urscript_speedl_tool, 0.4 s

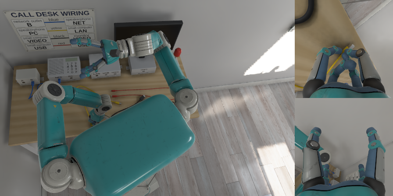R -137 566 411, -95 7 -30, -30 4 95, 126, tips 0 -73 123, 72 0 123, 0 72 123, -72 0 123. L -144 1174 404, -33 93 -17, 34 -5 -94, 0, tips 0 11 123, 15 0 122, 0 17 79, -1 0 122. Base. Camera 1196, 13 89 44, 99 -15 0

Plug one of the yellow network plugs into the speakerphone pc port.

speedl(in_tool([0.000, 0.000, 0.000, 0.00, 0.00, 0.00]), a=5) # right
rq_move(0) # right
set_thumb([0.000, 0.000, 0.000]) # right
set_index([0.000, 0.000, 0.000]) # right
set_middle([0.000, 0.000, 0.000]) # right
set_ring([0.000, 0.000, 0.000]) # right
speedl(in_tool([-0.003, -0.001, 0.001, 0.04, 0.10, -0.01]), a=5) # left
rq_move(255) # left
set_thumb([0.000, 0.007, 0.001]) # left
set_index([0.000, 0.000, 0.000]) # left
set_middle([0.000, 0.000, 0.000]) # left
set_ring([-0.011, 0.000, 0.001]) # left
set_base([0.000, 0.000, 0.000])
